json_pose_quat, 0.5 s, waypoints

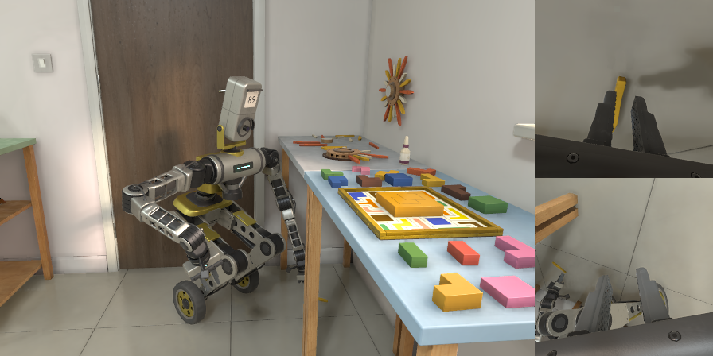R 382 -410 495, -8 39 -92, -30 -89 -35, 28. L 213 381 47, 20 17 -97, -29 95 11, 18. Base. Camera 1255 -1100 1145, -65 71 -26, 74 67 0
{"right": {"position": [0.382, -0.410, 0.495], "rotation": [0.192, -0.969, 0.141, 0.069], "gripper": 0.028}, "left": {"position": [0.213, 0.381, 0.047], "rotation": [0.112, -0.138, 0.982, 0.070], "gripper": 0.018}, "base": [0.000, 0.000, 0.000]}

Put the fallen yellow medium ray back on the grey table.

{"left": {"position": [0.217, 0.380, 0.016], "rotation": [0.117, -0.139, 0.981, 0.065]}}
